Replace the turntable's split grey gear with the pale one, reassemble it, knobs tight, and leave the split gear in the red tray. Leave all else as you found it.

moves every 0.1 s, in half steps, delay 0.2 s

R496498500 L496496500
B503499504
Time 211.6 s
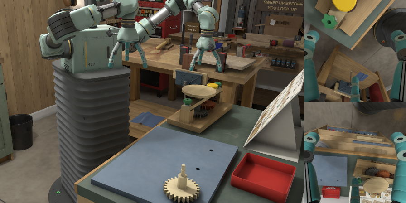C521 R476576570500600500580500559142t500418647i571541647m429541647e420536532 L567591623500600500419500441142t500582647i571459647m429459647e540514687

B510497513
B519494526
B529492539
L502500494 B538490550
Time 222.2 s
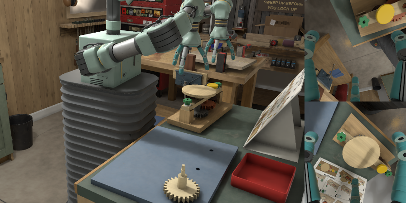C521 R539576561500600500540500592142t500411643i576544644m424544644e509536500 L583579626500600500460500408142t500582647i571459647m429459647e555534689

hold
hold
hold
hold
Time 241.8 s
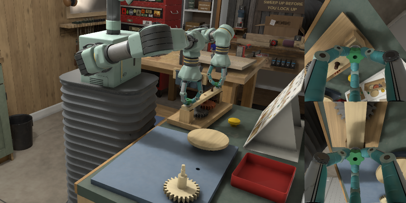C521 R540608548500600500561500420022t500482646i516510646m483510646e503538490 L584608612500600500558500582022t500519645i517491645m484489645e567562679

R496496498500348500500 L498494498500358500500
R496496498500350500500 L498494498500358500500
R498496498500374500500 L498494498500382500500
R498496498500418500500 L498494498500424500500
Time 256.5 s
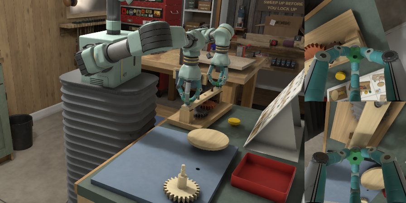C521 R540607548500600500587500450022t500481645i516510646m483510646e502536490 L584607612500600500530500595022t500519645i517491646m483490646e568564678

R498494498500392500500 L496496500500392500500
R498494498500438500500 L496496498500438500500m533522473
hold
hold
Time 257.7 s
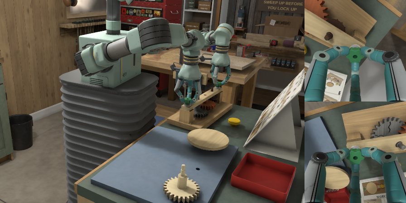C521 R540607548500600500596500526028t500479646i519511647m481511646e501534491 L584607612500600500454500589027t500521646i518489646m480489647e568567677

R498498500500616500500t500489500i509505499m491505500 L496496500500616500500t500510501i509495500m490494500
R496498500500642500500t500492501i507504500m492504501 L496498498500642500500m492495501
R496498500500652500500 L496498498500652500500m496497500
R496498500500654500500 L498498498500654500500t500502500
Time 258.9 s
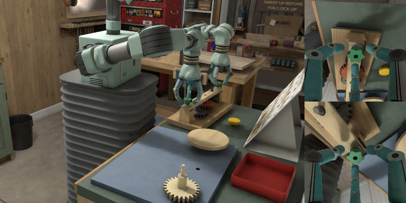C521 R540607548500600500460500408049t500468647i528516646m472516647e503540489 L584607612500600500598500480050t500533646i529483646m471483646e566555679

R498498500500656500500 L496496500500656498500
R498496500500656500500 L496496500500656500500
R496498500500656500500 L496496500500654500500
R496498500500656500500t500499500 L498498498500656500500
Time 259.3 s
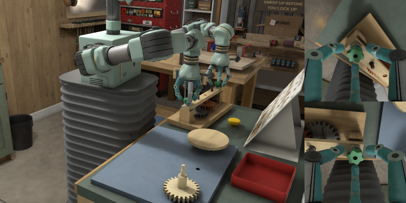C521 R540607548500600500404500471049t500468647i528516646m472516647e504543488 L584607612500600500548500412050t500533646i529483646m471483646e565551680

R496498498500656500500 L498498498500656500500
R498498500500656500500 L498498498500656500500
R498498498500656500500 L496496500500656500500
R498498500500656500500 L496496500500656500500
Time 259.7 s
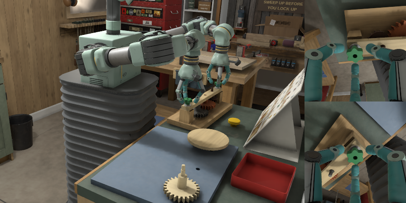C521 R540607548500600500422500563049t500467647i528516646m472516647e504546487 L584607612500600500455500411050t500533646i529483646m471483646e564548679

R496498500500656500500 L496496500500656500500
R496498500500656500500 L498496500500656500500
R496498500500630500500 L498498500500630500500
R498498498500584500500 L498496498500584500500
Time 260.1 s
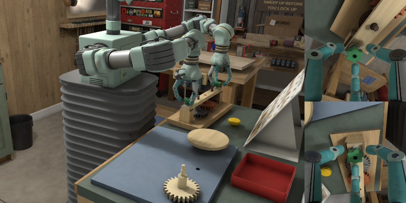C521 R540607548500600500487500599049t500467647i528516646m472516647e505551487 L584607612500600500406500467050t500533646i529483646m471483646e564545679

hold
hold
hold
L496498500
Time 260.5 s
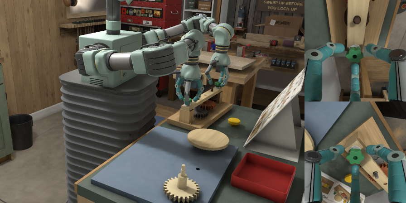C521 R540607548500600500523500597049t500467647i528516646m472516647e506553487 L584607612500600500400500503050t500533646i529483646m471483646e563544679

Rt500504500i497498500m504498500 Lt500496500i497502500m503502500
R496498500500498500500t500512500i490495500m511494500 L496498500500498500500t500488500i490506500m510506500
R496498500500496500500t500512500i490494500 L498498500500496500500t500488500
R496498500500494500500t500511500i490494500m509495500 L498496500500494500500t500489500i490506500m510506500
R498496500500486500500t500508497i491495496m510494495 L498496500500486500500t500496498i495503498m505503498
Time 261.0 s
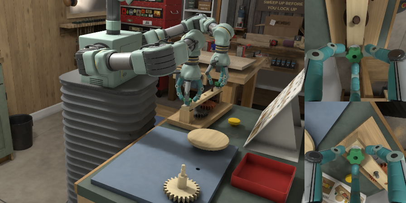C521 R540607548500600500523500597036t500474647i523513646m478513647e506553487 L584607612500600500400500502037t500525647i523487646m477486647e563544679

R498496500500446500500t500517491i479488487m523487486 L496496498500446500500t500487494i483509491m517510491
R498498500500402500500t500527483i469481475m533481474 L496498498500402500500t500477486i471516479m529517479
R498496500500368498500t500527483i468481475m534481474 L496496498500368500500t500472483i466519473m534520473
R496494500500352498500t500521488i474485482m527484481 L496494500500352500500
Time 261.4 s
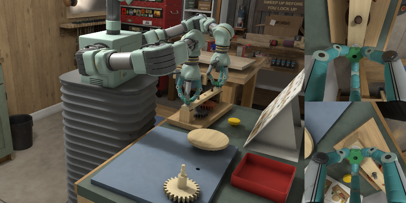C521 R540607548499600500508500600023t500480646i517510645m483510646e506551487 L584607612500600500401500486024t500519646i518490646m483489646e564545679

R496494500500346498500t500519490i476487485m525485484 L496494500500346498500m532520474
R496494500500344500500t500520489i474486483m526484482 L496494500500344500500
R496494500500344500500t500523487i471484479m530482478 L496494500500344500500i466518474
R496494500500344500500t500526484i468482475m533481474 L496494500500344500500
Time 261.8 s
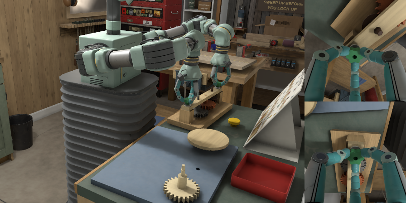C521 R540607548500600500433500574023t500481645i517510645m483510646e504547487 L584607612500600500441500419022t500518645i518491645m484489645e564548679

R496494500500344500500t500527483i467481474m535480472 L496494502500344500500
R496494500500344500500 L496494502500344500500
R496494500500344500500 L496494502500344500500
R496494500500344498500 L494494502502344500500
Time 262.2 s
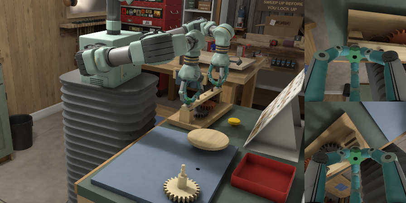C521 R540607548500600500400500497022t500481645i517510645m483510646e504543488 L584607611500600499523499403022t500518645i518491645m484490645e565551680

R496494498500344498500 L494494502502344500500
R496494498500344498500 L494494500500344502500
R496494498500344500500 L494494500500344502500
R496494498500344500500 L494494500500344502500
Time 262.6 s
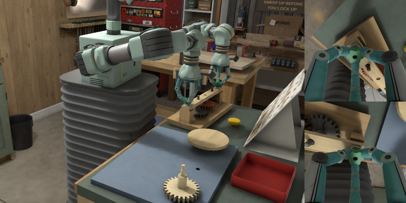C521 R540607548500600500437500422022t500481645i516510645m483509646e503540489 L585607612500600500589500455022t500518645i517491645m483490645e566555680

R496494498500344500500 L494494500500342500500
R496494498500344500500 L494494500500342500500t500473483i468518475m532520474
R496494498500344500500 L494494500500344500500
R496494498500344500500 L494494500500344502500
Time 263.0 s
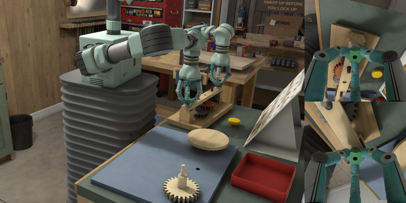C521 R540607548500600500529500404022t500481645i516510645m483509646e502537490 L585607612500600500587500549022t500518645i517490645m483490645e567559679

R498494498502344500500 L494494498500344502500
R498494498502344500500 L494494498500344502500
R498494498500344500500 L494494498500344500500
R498494498500352498500 L494494498500352500500
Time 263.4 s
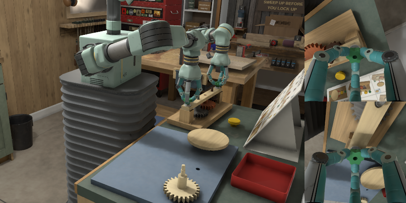C521 R540607548500600500587500451022t500481645i516510645m483510645e502535490 L584607612500600500530500595022t500518645i517490645m483491645e567563679

R498494500500392498500 L494494498500392500500
R498494500500438500500 L496494498500438500500
R498494500500474500500
hold
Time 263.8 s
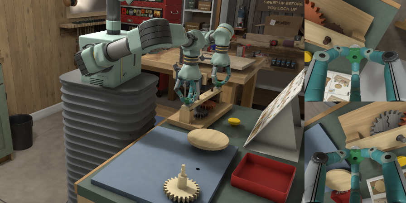C521 R540607548500600500598500522022t500481645i517510645m483510645e501534491 L584607612500600500457500591022t500518645i516490645m483491645e568567678

hold
Li469520475m533519474
hold
Rt500514493i482489489m520489489 L496494498500502500500t500486493i483511490m519511490
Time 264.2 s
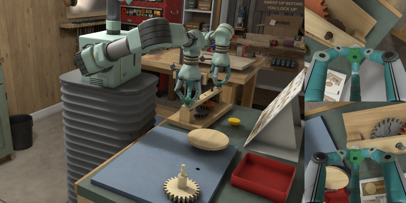C521 R540607548500600500596500529022t500481645i516510645m483509645e501534491 L584607612500600500452500588022t500518645i517490645m483491645e568567677

R498494500500504500500t500501500i499500500m501500500 L496494498500504500500t500499500i499500500m501500500
R498494498500506500500t500499500i501501500m499501500 L496494498500506500500t500501500i501499500m499499500
R496496498500506500500t500498500i502502500m498501500 L496496500500506500500t500502500i502499500m498499500
R496496498500532500500t500497499i502502499m498502499 L496496500500530500500t500503499i503499499m498499499
R496498498500576500500t500492500i507504500m493504500 L498496498500574500500t500508500i508497500m494496500
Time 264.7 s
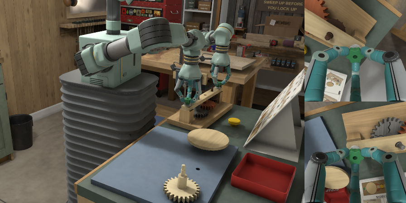C521 R540607548500600500596500527028t500478646i519511646m481511646e501534491 L584607612500600500454500589028t500521646i518488645m480489646e568567677

R496498498500618500500t500490500i509505501m491505500 L498496498500616500500t500511501i511495501m492494500
R498498500500642500500t500493501 L498496498500642500500
R498498500500650500500t500496501 L498496500500652500500i504498501
R498498500500654500500 L496496500500654500500
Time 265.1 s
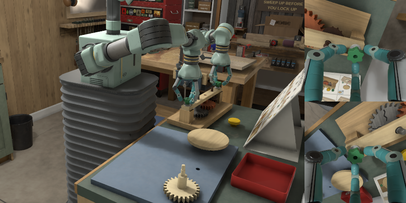C521 R540607548500600500597500475046t500469646i526515646m473515646e502535490 L584607612500600500504500600047t500531646i528484646m473485646e568564678

R496498500500656500500 L496498500500656500500
R496498498500656498500 L496498498500656500500
R496498498500656498500 L496496498500656498500
R496498498500656500500 L498496498500656498500
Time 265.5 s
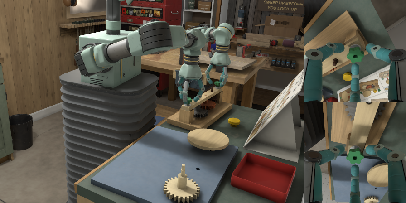C521 R540607548500600500544500410049t500467647i528516646m472516646e502537490 L584607612500600500578500562050t500532646i529484646m471483646e567559679

R496498500500656500500 L498496498500656498500
R498498500500656500500 L498496500500656500500
R498498500500656500500 L496498500500654500500
R498498500500656500500 L496498500500654500500
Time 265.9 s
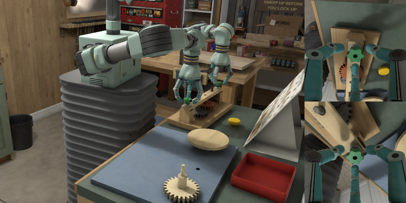C521 R540607548500600500460500408049t500467647i528516646m472516646e503539489 L584607612500600500598500480050t500532646i529484646m471483646e566555679

R496498498500656500500m500501501 L496496498500656500500
R496498498500656500500 L498496498500656500500
R496498498500656500500 L498496498500656500500
R498498500500656500500 L498498500500656500500
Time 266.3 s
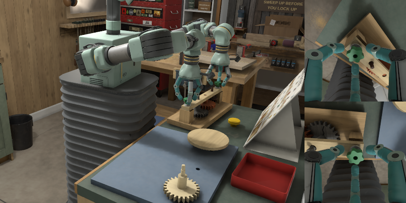C521 R540607548500600500404500471050t500467647i528516646m471517647e503542488 L584607612500600500549500413050t500532646i529484646m471483646e565551679

R498498500500656500500 L496496500500656500500
R498498500500656500500 L496496500500656500500
R496498500500656500500 L496496500500656500500
R496496500500654500500 L498498500500656500500
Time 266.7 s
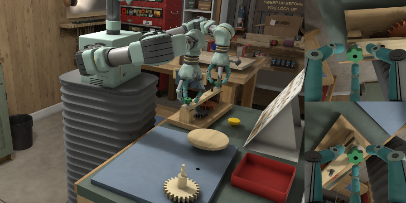C521 R540607548500600500416500554050t500467647i528516646m472517647e504546487 L584607612500600500465500406050t500532646i529484646m471483646e564548679

R496498500500654500500 L498498500500656500500
R498498498500656500500 L498496498500656500500
R498498498500630500500 L496496500500630500500
R498498500500584500500 L498496498500584500500
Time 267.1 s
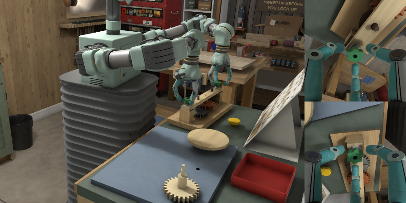C521 R540607548500600500486500599050t500467647i528516646m472517647e505550487 L584607612500600500406500466050t500532646i529484646m471483646e564545679

L496498500500540500500
R496498500500514500500
hold
hold
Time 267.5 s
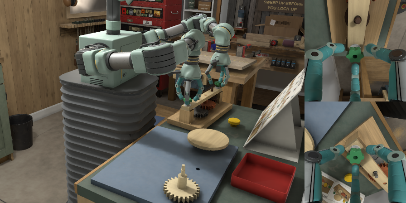C521 R540607548500600500523500597050t500467647i528516646m472517647e506552487 L584607612500600500400500502050t500532646i529484646m471483646e563544679

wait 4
R496498498
hold
hold
R498498500500498500500t500509500i493496501m508495500 L498496498500498500500t500492500i493504500m506504500
R498498500500496500500t500513500i490494501m511493500 L498496498500496500500t500488500i490506500m509505500
R498498500500494500500t500513500i490494500m511493500 L498496498500494500500t500488500i490506500m509505500
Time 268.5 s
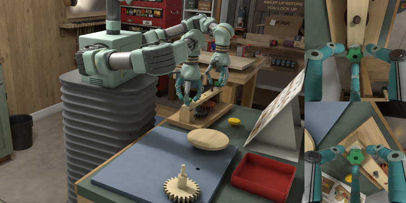C521 R540607548500600500523500597046t500469647i527516647m473516647e506552487 L584607612500600500400500502047t500531646i527484646m472484646e563544679

R496498498500486500500t500509499i491495499m508495499 L496498500500486500500t500489500i490506500m510505500
R496496498500448500500t500508497i489494495m511494495 L496498500500448500500t500495500i496502500m509505500
R496498500500404500500t500519490i476486485m524486484 L498498500500404500500t500495498i493504497m505503498
R498498500500368500500t500528482i466479472m536480471 L498498500500368500500t500483491i478512487m518512488
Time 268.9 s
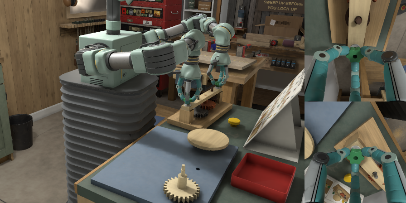C521 R540607548500600500514500599026t500480647i518512647m481511648e505551487 L584607612500600500400500492026t500520648i519489648m482488647e563544679

R498496500500352500500t500529481i466478471m536480470 L498498500500352500500t500473483i466519474m530519476
R496494500500346498500t500523486i472482479m530483478 L496498500500346498500t500470480i463520470m533520472
R496494500500344498500t500520489i474483482m528484481 L496496500500344498500i464520471m533520474
R496494500500344500500t500523486i471481478m531482477 L496496500500344500500m532520474
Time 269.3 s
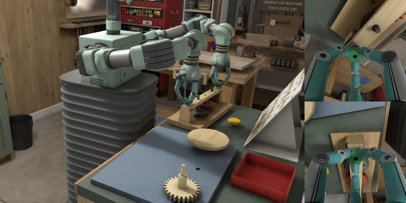C521 R540607548500600500442500581022t500482646i516511646m483510646e505547487 L584607612500600500433500426022t500518646i517491646m483490645e564547679

R496494498500344500500t500526483i468479474m534481473 L496496500500344500500t500472482
R496494498500344500500t500528482i467479472m535481471 L496496500500344500500
R496494498500344500500i467479473 L496494500500344500500
R496494498500344498500m535481472 L496494500500344500500
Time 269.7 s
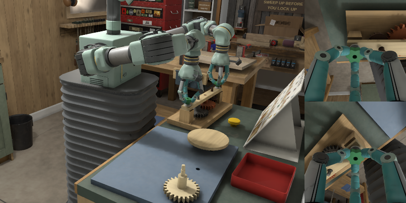C521 R540607548500600500400500508022t500482645i516510646m483509646e504543488 L584607611500600500513500401022t500518646i517491646m484490645e565550679

R496494498500344500500 L496494500500344500500
R496494498500344500500 L494496500500344500500
R496494498500344500500 L494496500500344502500
R496494498500344498500 L494494500500344502500
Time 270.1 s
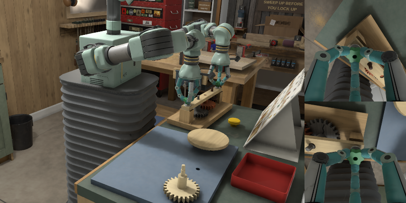C521 R540607548500600500430500429022t500482645i516510646m483509646e503540489 L585607612500600500584500446022t500518646i517491646m483490645e566553679

R496494496502344498500 L494494500500344502500
R496492496500344498500 L494494498500344500500
R496492496500344500500 L494494498500344500500
R496492496500344500500 L494494498500344500500
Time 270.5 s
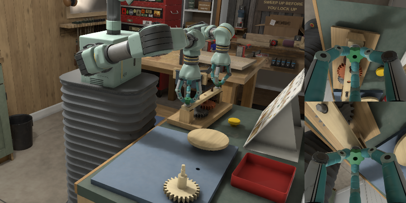C521 R540607548500600500508500400022t500481645i516510646m483509646e502537489 L585607612500600500596500529022t500518646i517491646m483490645e566557679

R496492498500344500500 L494494498500344500500
R498492498500344498500 L494492498500344500500
R498490498500344498500 L494492498500344500500
R498490498500344498500 L496490498500344500500
